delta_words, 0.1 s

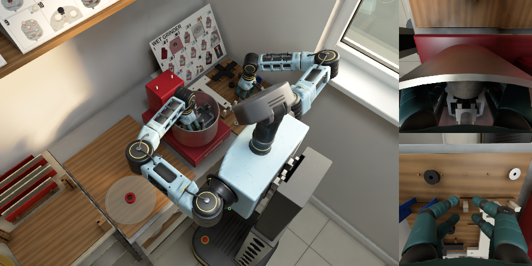R 234 1218 966, 0 100 0, -70 0 -72, 22, tips 19 -19 132, 19 19 131, -19 19 131, -19 -19 131. L -49 1166 740, 0 100 0, -71 0 70, 72, tips 19 44 131, 19 -44 131, -19 -44 131, -19 44 131. Base. Camera 1311, 1 85 52, 100 -1 0

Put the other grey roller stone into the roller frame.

R right 0 open 1t500500500i500500500m500500500r500500500 L up 20 away 1 open 1t500500500m500499500r500500500 B500500500
